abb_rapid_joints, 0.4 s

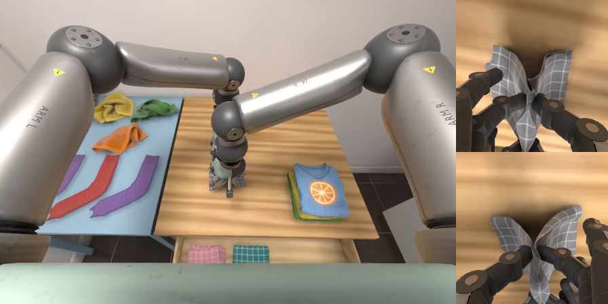R joints 99 10 -111 116 -71 -11 101, 430 -3 884, 19 1 -98, -7 100 0, 1, tips 0 -8 144, 23 62 153, 0 11 145, -23 52 152. L joints 99 3 -117 76 -70 26 -103, 521 6 883, -20 0 -98, 7 -100 -1, 1, tips 0 8 144, 23 -39 153, 0 -11 145, -23 -38 152. Torso joints 734. Base. Head 0 54. Camera 129 0 1451, 58 0 -82, 0 -100 0
T_ROB_R: MoveAbsJ [98.9,9.7,-110.6,115.5,-71.0,-11.0,100.5], vmax, fine, tool0;
T_ROB_R: g_MoveTo 1.4;
T_ROB_R: Set_thumb [0.0,-7.8,143.7];
T_ROB_R: Set_index [23.0,61.9,152.8];
T_ROB_R: Set_middle [0.0,11.3,145.4];
T_ROB_R: Set_ring [-23.0,52.0,152.2];
T_ROB_L: MoveAbsJ [98.9,3.1,-116.8,75.8,-69.7,25.9,-103.1], vmax, fine, tool0;
T_ROB_L: g_MoveTo 0.9;
T_ROB_L: Set_thumb [0.0,7.5,143.6];
T_ROB_L: Set_index [23.0,-39.4,152.8];
T_ROB_L: Set_middle [0.0,-11.1,145.1];
T_ROB_L: Set_ring [-23.0,-37.8,152.4];
Set_torso [734.4];
Set_base [0.0,0.0,0.0];
Set_head [0.1,54.4];

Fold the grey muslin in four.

T_ROB_R: MoveAbsJ [106.2,10.7,-110.3,118.5,-69.2,-4.9,99.9], vmax, fine, tool0;
T_ROB_R: g_MoveTo 0.0;
T_ROB_R: Set_thumb [0.0,-2.0,140.9];
T_ROB_R: Set_index [23.0,59.1,153.1];
T_ROB_R: Set_middle [0.0,5.0,143.1];
T_ROB_R: Set_ring [-23.0,43.2,152.8];
T_ROB_L: MoveAbsJ [104.0,4.3,-116.6,78.5,-70.1,29.5,-99.0], vmax, fine, tool0;
T_ROB_L: g_MoveTo 0.1;
T_ROB_L: Set_thumb [0.0,2.0,140.9];
T_ROB_L: Set_index [23.0,-39.3,152.8];
T_ROB_L: Set_middle [0.0,-4.7,142.8];
T_ROB_L: Set_ring [-23.0,-34.3,150.6];
Set_torso [727.5];
Set_base [-0.1,0.0,0.0];
